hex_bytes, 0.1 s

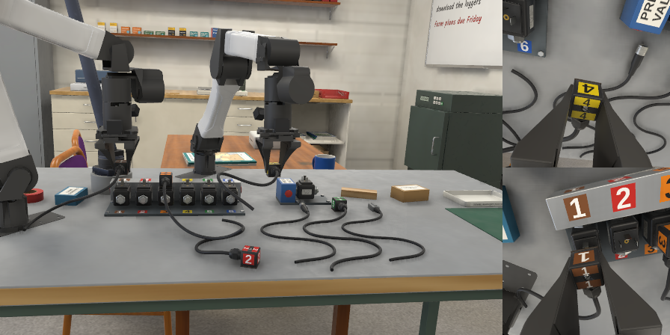R -277 236 1001, 1 100 0, 99 -1 14, 27. L 57 226 997, 3 100 -6, 99 -2 14, 27. Camera 331, 1 22 97, 100 -4 0

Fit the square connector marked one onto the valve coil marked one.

7FF80080E800800800C50800800800800800800C50
